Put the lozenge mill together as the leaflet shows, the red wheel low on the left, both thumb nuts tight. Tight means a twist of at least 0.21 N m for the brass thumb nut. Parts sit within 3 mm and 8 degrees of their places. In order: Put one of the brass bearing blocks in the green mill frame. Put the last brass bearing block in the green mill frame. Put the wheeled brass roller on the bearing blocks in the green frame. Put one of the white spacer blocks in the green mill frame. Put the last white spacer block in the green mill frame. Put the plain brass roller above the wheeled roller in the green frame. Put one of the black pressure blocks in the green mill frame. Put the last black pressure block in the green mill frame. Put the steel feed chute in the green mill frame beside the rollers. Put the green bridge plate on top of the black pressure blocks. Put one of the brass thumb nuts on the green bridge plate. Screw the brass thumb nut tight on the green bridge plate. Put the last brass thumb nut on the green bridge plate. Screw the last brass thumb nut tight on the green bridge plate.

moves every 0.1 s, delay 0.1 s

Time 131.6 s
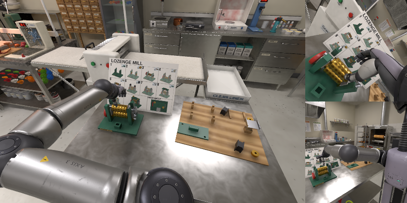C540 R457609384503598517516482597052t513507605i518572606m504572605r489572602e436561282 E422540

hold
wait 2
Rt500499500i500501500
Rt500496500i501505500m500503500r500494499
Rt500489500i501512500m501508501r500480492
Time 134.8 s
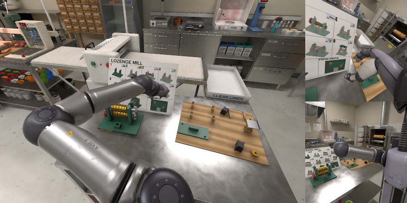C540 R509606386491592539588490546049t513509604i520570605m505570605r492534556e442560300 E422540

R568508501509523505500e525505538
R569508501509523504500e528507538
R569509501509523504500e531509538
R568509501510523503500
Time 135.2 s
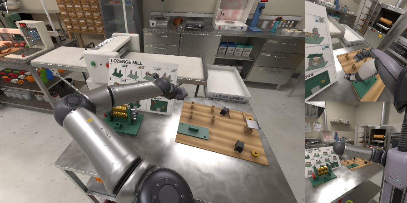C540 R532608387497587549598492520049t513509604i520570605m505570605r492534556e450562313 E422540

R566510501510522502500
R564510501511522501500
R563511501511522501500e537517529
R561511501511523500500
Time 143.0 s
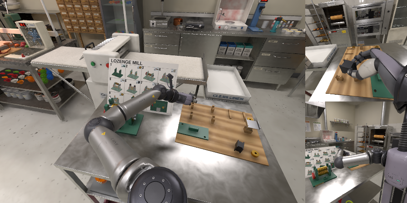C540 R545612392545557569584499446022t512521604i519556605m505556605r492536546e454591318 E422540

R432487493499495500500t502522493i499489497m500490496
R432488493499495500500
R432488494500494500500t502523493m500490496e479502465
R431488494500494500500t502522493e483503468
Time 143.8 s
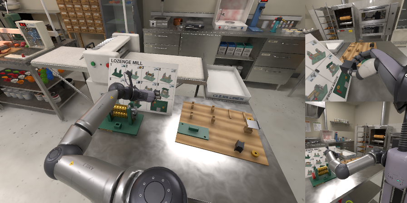C540 R499605388536557574590498457022t512521604i520556605m505556605r492536546e439592295 E422540

R432491494500494500500t502513496m500494498
R432491493500494500500t501513497i499494498e495499484
R431492493500493500500
R431493493500492500500t502517495i499492498m500492497
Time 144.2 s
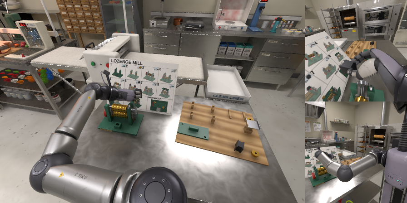C540 R476602387532556576593498463022t513521604i520556605m505556605r492536546e436591288 E422540

R432495494500491500500t502519495i499491498
R435499494500491500500t502520494m500491497
R441505494500491500500t502519494
R455512495500492500500t502517495
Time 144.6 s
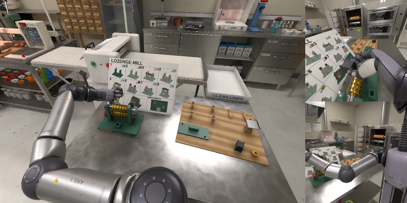C540 R452600385524556579596497472022t513522604i520556606m506556605r492536546e435589285 E422540

R474519497t501516496i499492498m499492497
R489519498t501515496
Rt501514496i500493498m499493497
Rt501513497
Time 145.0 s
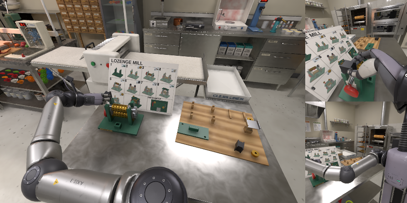C540 R441606384519556580598497479022t512521604i519556606m505556605r492536546e435591284 E422540

Rm500494498
hold
R501499499t502515496
hold
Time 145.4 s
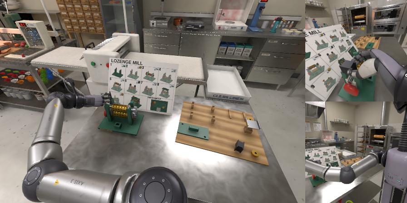C540 R440607384519556580598497479022t512521605i520556605m505556605r492536546e435591284 E422540

hold
R502499499
hold
hold
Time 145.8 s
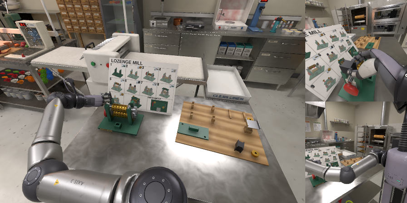C540 R440607384519557580598497479022t512521604i520556605m505556605r492536546e435591284 E422540

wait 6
R501499498501500501500
R501501498502500502500
R501504498e501507498
R501508498502500502500
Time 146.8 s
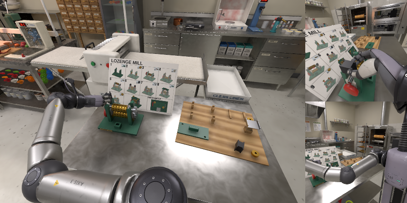C540 R441607384518556581598498479022t513521604i520556605m505556605r492536546e435591283 E422540

R501511499
R501512499
R501516499501500501500
R501518499500500502500
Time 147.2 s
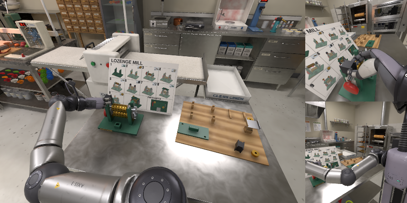C540 R441611384517555582598500479022t513521604i520556605m505556605r492536546e436594283 E422540

R500517499
R500514499500500501500t502511497i499495498m500495498
Rt501504499i500498499m500498499
R501504499t500499500i500501500m500501500
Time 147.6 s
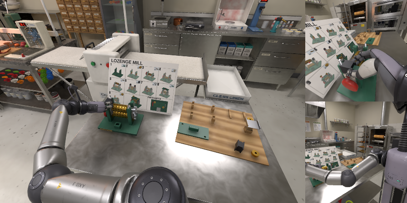C540 R441616384517555582598502479022t513521604i520556605m506556605r492536546e436596283 E422540

Rt500498500i500502500m500502500
Rt500497500i500503500m500503500
Rt500496500i500504500m500504500
Rt500495500i500506500m500505500r500499504
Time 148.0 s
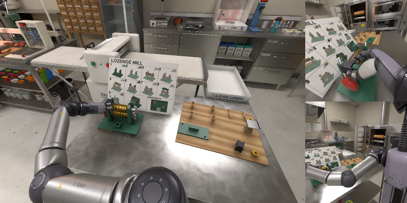C540 R441618384517555582598502479027t513519604i521558605m506559605r492536546e436597283 E422540

Rt500497500m500504500r500497505
Rr500498506
Rr500499505
Ri499500500r500500504
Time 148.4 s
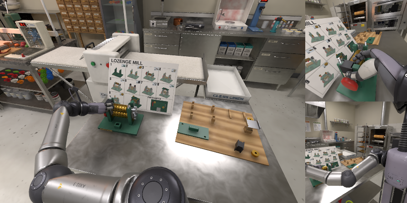C540 R441618384517555582598502479036t512515604i521564605m506564605r492534551e436597283 E422540

hold
hold
R499490490
R498481483500500499500t500496500i500504500m500505500
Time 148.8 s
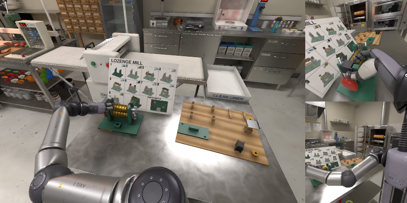C540 R441618384517555582598502479037t512514604i520564605m506564605r492534555e436597283 E422540

R504471481499501497500t500494500i500506500m500506500
R515467485499503494500
R534471495498505492500e499497497
R551478503498506490500e502505502
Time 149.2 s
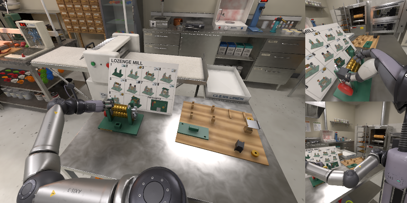C540 R443609379520555581597498478047t512509604i520569605m506569605r492534555e435594278 E422540

R564486507498506490500
R569492507498506491500
R570496503498505492500
R571498500499504493500
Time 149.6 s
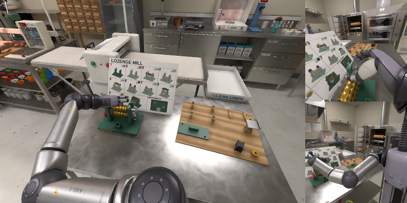C540 R464605381531555578595486471048t512509604i520570605m506570605r492534555e435596279 E422540

R571501497499504494500e505513506
R571502495500504495500
R571503493500504496500
R571503490500504497500
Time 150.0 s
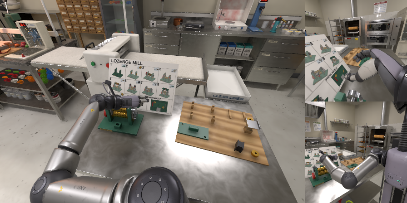C540 R488605381538553575592480467048t512509604i520570605m506570605r492534555e437599281 E422540

R570504487500504497500
R569505485500504498500
R568506482500504499500e505500518
R568506480501504500500
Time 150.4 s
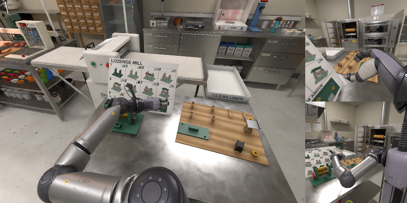C540 R511607377543552574590477464048t512509604i520570605m506570605r492534555e438600285 E422540

R568506477501504500500
R567507475501503500500
R566507473501503501500
R564508472501503502500
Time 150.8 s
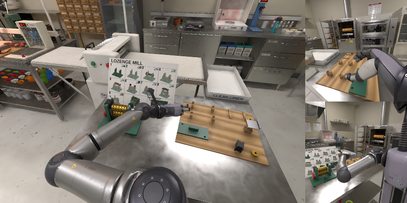C540 R534610370545552572589478460048t512509604i520570605m506570605r492534555e439597293 E422540

R558507472502504502500
R551507472501504502500
R547507472501504502500e553414550
R549509469501503503500e567427547
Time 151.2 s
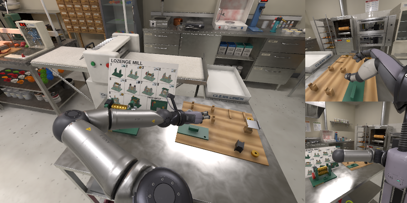C540 R553612361547552571588481456048t512509604i520570605m506570605r492534555e446573310 E422540

R553511467502503504500
R556513464502503505500
R556514461502503506500
R555515457502504507500
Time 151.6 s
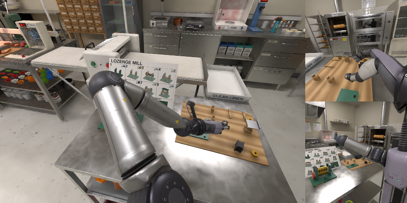C540 R571616350548553570587485452048t512509604i520570605m506570605r492534555e469552325 E422540

R552516455502504508500
R547519454502504509500
R540521457502504509500
R527524468502503507500
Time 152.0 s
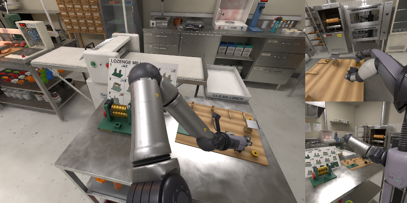C540 R588622336545556569585495448048t512509604i520570605m506570605r492534555e493550332 E422540

R514524481
R504517491
hold
hold
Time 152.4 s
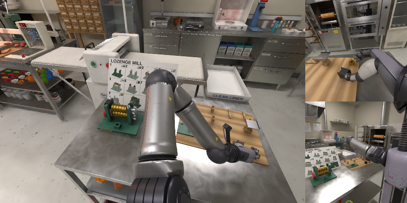C540 R593629329544557569585500447048t512509604i520570605m506570605r492534555e505557335 E422540

Rt500502500
Rt501510499i500495500m499496499
Rt500503500i500497500m500497500
Rt501512499i500494500m500494500r500500499
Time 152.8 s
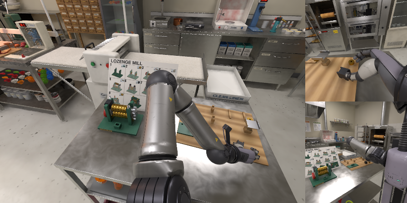C540 R593629329544557569584500446041t513514604i520568605m505568605r492534555e505557336 E422540

Rt500497500i501500500m500500501r500500501
Ri500501500r500500501
hold
hold
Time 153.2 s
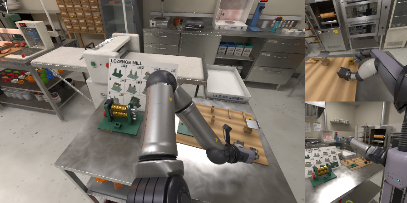C540 R593629329544557569584500446040t513513604i520566605m505567606r492534556e505557335 E422540

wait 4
R498499500
hold
hold
hold
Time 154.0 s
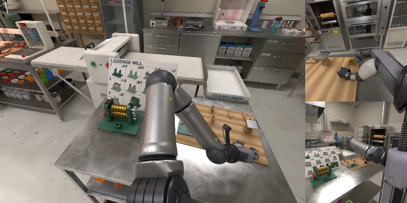C540 R593629329544557569584500446042t513512604i520567605m505567606r492534556e505557335 E422540

R499501500
R502506503500500501500
R504512508
R506518511
R507521513500501500500
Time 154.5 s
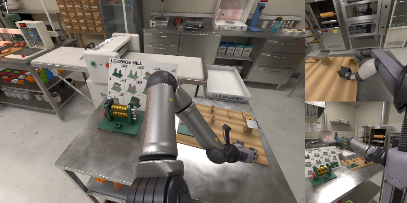C540 R594631330544557569584500446042t513512604i520567605m505567606r492534556e506558336 E422540

R506520511500501500500
R505519509
R503516506
R502513504
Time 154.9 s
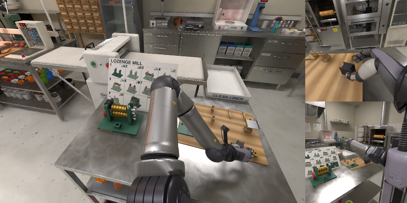C540 R596638334544558569584500446042t513512604i520567605m505567606r492534556e508563337 E422540

R501508502
hold
hold
Rt500504500i500496500m500495499
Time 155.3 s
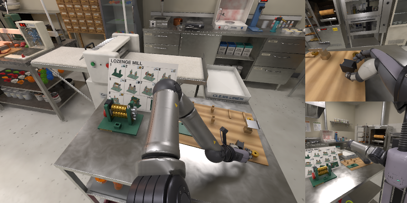C540 R597642336544558569584500446042t513512604i520567605m505567606r492534556e510565337 E422540

Rt500512500i500488500m500488499
Rt500511499i500495500m500495499r500500499
Rt500501500i500498500m500499500
Rt500498500i500498500m500498500
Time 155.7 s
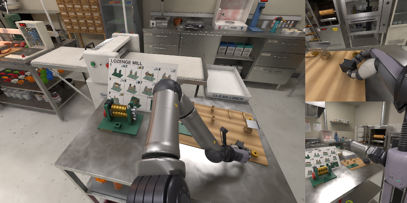C540 R597642336544558569584500446026t513520604i520559605m505559605r492534556e510565337 E422540

Rt501514497i499490498m500491498r500500499
Rt503530489i498483495m499485494r500500497
Rt505537482i498480493m499483492
R499497499m499483492
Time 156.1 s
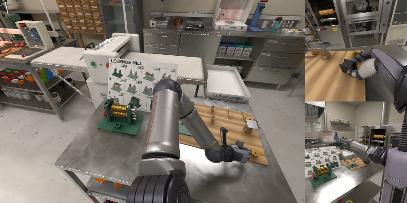C540 R597642336544558569584500446022t513522604i519557605m505557604r492534554e510565337 E422540

R499489499t504536482i498479492m500481492r500500498
R499479499t504533485i497480493m500482493r500500498
R499470500t503529488i497483494m499485494r500500498
R499467499t503524491i498487496m498488495r500500498
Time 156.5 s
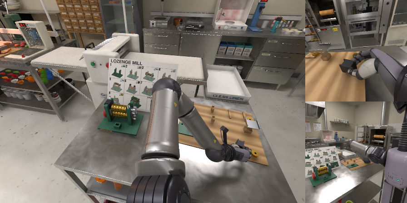C540 R597639336544558569584500446021t512523604i521556605m507556605r492534551e509564337 E422540

R499475499t502517494i499490497m499491497r500500498
Rt502513496i499493498m500494498r500501498
Rt502511497i499494498m500495498
Rm500494498r500501499
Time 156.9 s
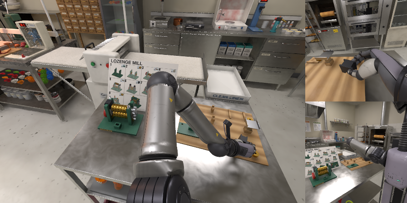C540 R597631336544558569584500446022t512522604i520556605m505556605r492534549e505558336 E422540

Rt501514497i499492498
Rt502520494i499490497m499491497r500501499
R496495502501499499500t503528490i498486496m499487495
R489488508502498497500t503527490
